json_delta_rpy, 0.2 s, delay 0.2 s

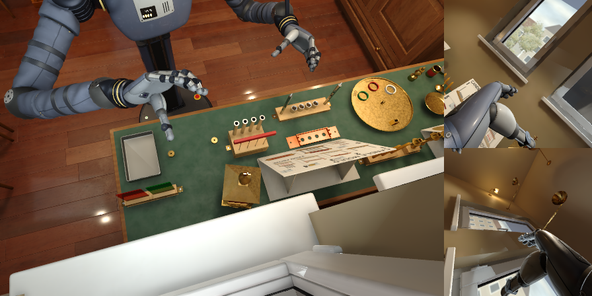R 619 -97 624, 97 22 9, -23 75 62, 96, tips 15 -12 123, 21 106 124, 4 106 125, -13 107 122, -28 104 102. L 502 295 462, 62 -79 0, -77 -60 -21, 96, tips 15 12 123, 21 -106 124, 4 -106 125, -13 -107 122, -28 -104 102. Camera 858 -156 1074, -29 19 -94, 45 89 4

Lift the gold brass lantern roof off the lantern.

{"right": {"position": {"x": 15.6, "y": -4.3, "z": -59.5}, "rotation": {"roll": 10.2, "pitch": 17.4, "yaw": -3.0}}}
